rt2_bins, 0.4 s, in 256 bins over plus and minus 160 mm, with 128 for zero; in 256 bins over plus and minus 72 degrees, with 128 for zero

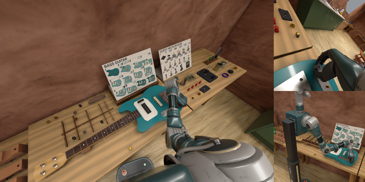R 410 -452 72, 0 0 -100, -68 -74 0, 24, tips 15 26 124, 24 65 125, 5 65 124, -10 42 56, -22 42 51. Base. Head -17 53. Camera 125 -26 770, 58 -18 -80, -30 -95 0

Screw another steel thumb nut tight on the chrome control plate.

0 127 128 130 128 127 208 186 128 128 128 128 129 128 128 128 128 128 126 131 128 127 129 128 128 128 128 128
